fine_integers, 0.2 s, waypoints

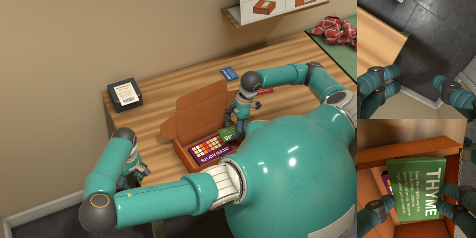R 316 -47 112, 0 25 -97, -99 16 4, 51, tips 0 -34 145, 12 37 146, -12 32 146. L 300 379 137, -1 0 -100, -35 94 0, 36, tips 0 27 146, 12 -26 147, -12 -27 147. Base. Camera -435 619 1364, 55 -32 -77, -52 -85 -2
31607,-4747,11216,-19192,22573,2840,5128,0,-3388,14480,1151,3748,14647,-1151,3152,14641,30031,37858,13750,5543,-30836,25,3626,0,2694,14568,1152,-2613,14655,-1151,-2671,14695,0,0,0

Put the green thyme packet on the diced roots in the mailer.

31797,-2519,8216,-20454,21474,3070,3645,0,-2435,14265,1151,2861,14539,-1152,2598,14579,29983,37794,13679,5566,-30890,-37,3665,0,2691,14574,1151,-2685,14732,-1152,-2662,14678,-27,30,-1
